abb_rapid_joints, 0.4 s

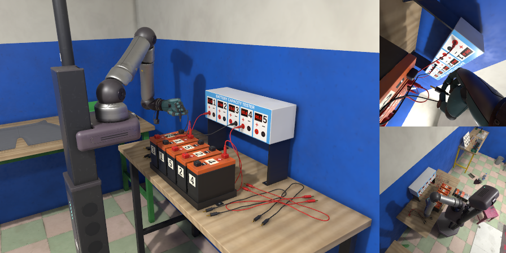R joints -34 55 11 110 102 -100 -98, 409 41 1085, -19 -98 -8, 98 -19 4, 0, tips 17 35 106, 19 54 108, 6 45 63, -10 43 56, -22 42 50. Torso joints 828. Base. Camera -305 -1214 1502, 49 81 -32, 85 -52 -2
MoveAbsJ [-34.1,54.7,11.1,110.3,102.2,-100.2,-98.2], vmax, fine, tool0;
g_MoveTo 0.0;
Set_thumb [17.1,35.3,105.7];
Set_index [18.9,54.5,108.3];
Set_middle [6.1,44.7,63.1];
Set_ring [-10.4,43.3,55.7];
Set_little [-22.0,41.5,50.5];
Set_torso [828.3];
Set_base [0.0,0.0,0.0];

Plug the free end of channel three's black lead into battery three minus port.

MoveAbsJ [-34.5,57.2,10.6,109.3,102.1,-100.1,-97.2], vmax, fine, tool0;
Set_thumb [20.4,57.1,91.1];
Set_index [24.7,30.4,87.4];
Set_ring [-10.6,43.6,55.5];
Set_little [-21.6,41.5,50.5];
Set_base [-0.1,0.0,0.0];
